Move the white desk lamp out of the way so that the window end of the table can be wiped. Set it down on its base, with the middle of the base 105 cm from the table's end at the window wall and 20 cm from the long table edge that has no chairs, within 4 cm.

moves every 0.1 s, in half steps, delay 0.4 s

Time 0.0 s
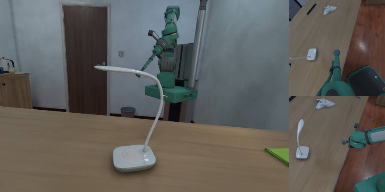C513 R489512427446578468461511591040e544397530

hold
R499502493
R501506483497502497500
R502514464495502491500
R503522447494504489500
R504532430493504486500
R504540419490504483500
R504544415486504481500
R504546415485504478500
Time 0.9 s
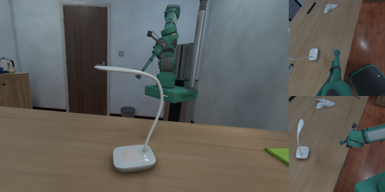C513 R490516418450580466464516592040e542397522

R505550417485504478500
R505552417485504478500
R506554420487504479500
R504552424489502480500
R505552426491502481500
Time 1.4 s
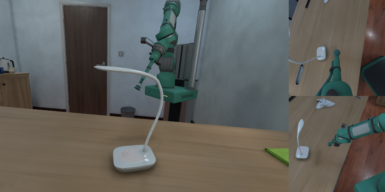C513 R491528396463584460472531591040e537401498

R506550429493502482500e476538429
R506548435496502485500e479542437
R506540444497502488500e483534443
R506532455496502490500e485526454
R504522471
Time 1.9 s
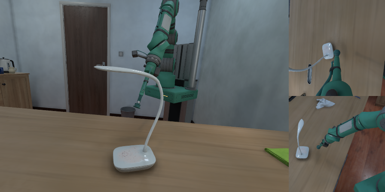C513 R493545373478586455483542589040e529410475

R502512486497500497500
R502502494
hold
R501498503500500500500
hold
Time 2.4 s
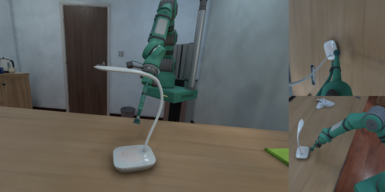C513 R494552364483587454487545588040e526417465

hold
hold
hold
R498496504
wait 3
R497502497503500497500
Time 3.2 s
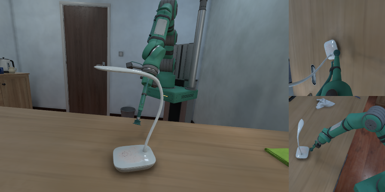C513 R494552364483587453487545588040e526417465

R495510487509500493500
R491518475515498489500
R490526467520498484500
R491530466523498482500
R494532469525498482460
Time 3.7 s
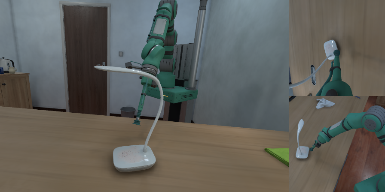C513 R494553362485589456488542590040e524418462

R497530477520498483500
R497526486517498486500
R498524490
R501524492503500497500
R502518494
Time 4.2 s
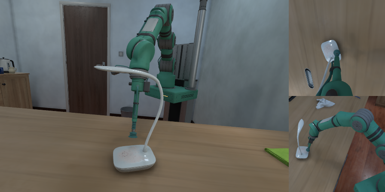C513 R492562354501597476492524597040e517433447

R499512497
hold
hold
hold
R500502500
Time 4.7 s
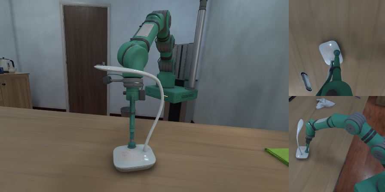C513 R492568351505598481492519598000e515440442

R499504497
hold
hold
R498488499
R495472502
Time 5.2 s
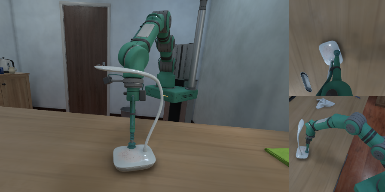C513 R492568351504598481492519598000e515440442

R485450511
R480444522
R479458524
R481476520
R486490512
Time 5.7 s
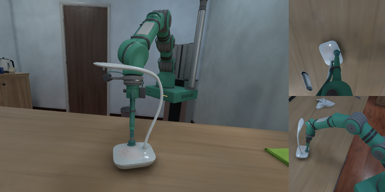C513 R490561353504598481492519598000e515437444

hold
R500498500498500499500
hold
hold
R490498509498502499500
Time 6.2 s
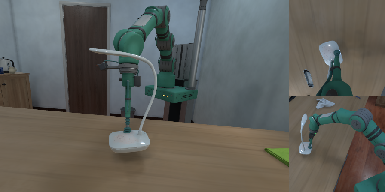C513 R487556357505598481492519598000e513433448

R481498520498504499500
R469496537498508499500
R458498552501512498500
R448498567501516498500
R441500577500520500500
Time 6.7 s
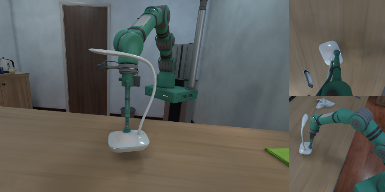C513 R485557359504598480494520598000e513431450

R438498580500524500500
R438502580502524501500
R440510574502522501500
R447520569500518500500
R462530549500510500500
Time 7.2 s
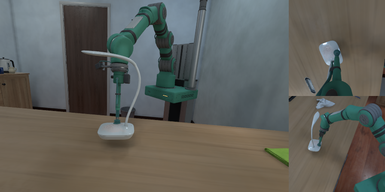C513 R471557378501598480510520597000e508424460

R477534527500504500500
R490534513
R494524504
R497514501
R498510499
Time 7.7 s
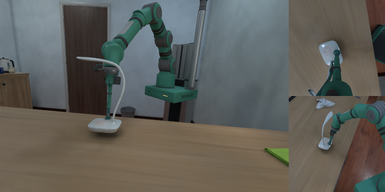C513 R459563393499598481523519595000e502424466

hold
R500500500
hold
hold
R500502500500502500530
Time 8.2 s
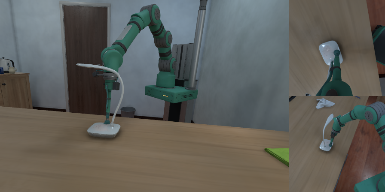C513 R458568394498598481523519595000e500426464

hold
hold
hold
hold
hold
R499496502
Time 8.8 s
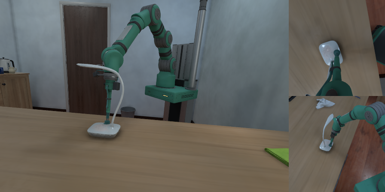C513 R458568394498598481524519595040e501426464

R500490504
R499484506
R502476512495500507500
R501468518488500512500
R503458529484502517500
R502450540482502521500
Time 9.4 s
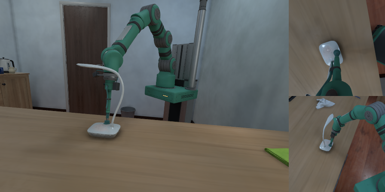C513 R458567394498598481524519595040e501425465

R503446549482502523500
R503444554482502521500
R503450549487502516500
R503462538491500511500
R501470529493500510500
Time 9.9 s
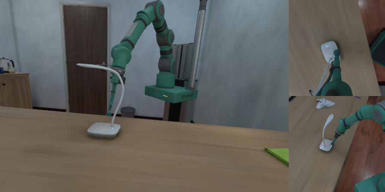C513 R459557402483593469521534592040e511412479

R501472529494500508500
R501472529492500508500
R502470531492502508500
R501468533492502508500
R502470531494500508500
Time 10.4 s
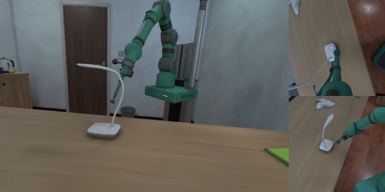C513 R460546412471586459516547587040e521406494

R502472527494500508500
R500478522496500505500
R498486514
R498494506499500502500
R499498502
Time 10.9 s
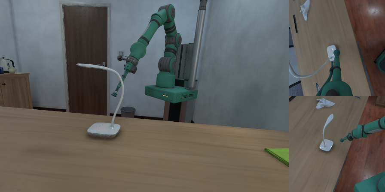C513 R460537420464581453513554583040e533408509

hold
hold
hold
hold
hold
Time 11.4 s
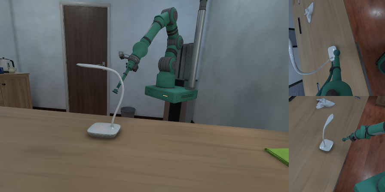C513 R460535423462579452512556582040e535409513

hold
hold
hold
hold
hold
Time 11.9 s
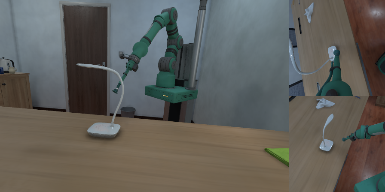C513 R460535423462579452512556582040e535409513

hold
hold
hold
hold
hold
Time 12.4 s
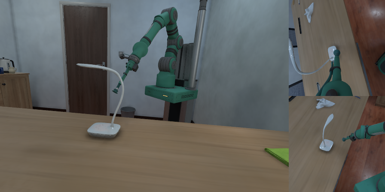C513 R460535423462579452512556582040e535409513

done
